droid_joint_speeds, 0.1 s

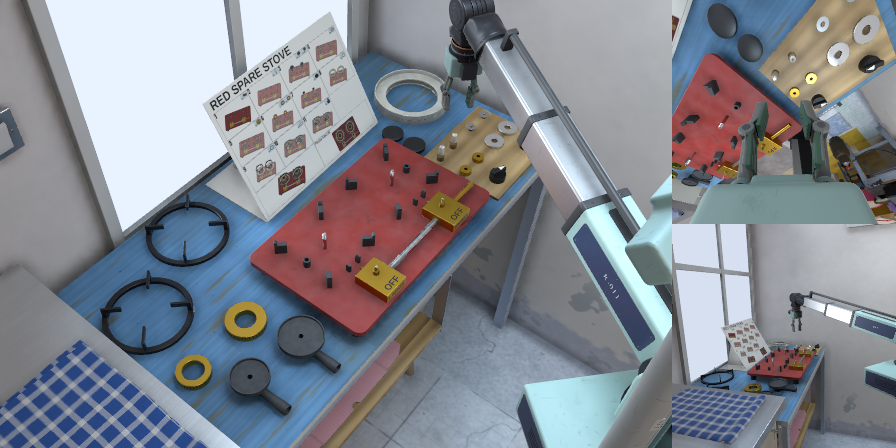R joints -13 103 168 168 0 -104 13, 801 180 183, -1 0 -100, 0 -100 0, 42. Torso joints 536. Base. Camera -433 630 1241, 65 -9 -75, -14 -99 0

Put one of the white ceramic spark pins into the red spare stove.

[0.07, -0.22, 0.020, 0.020, 0.00, 0.22, -0.08, 0.62, 0.000, 0.000, 0.000, 0.00]
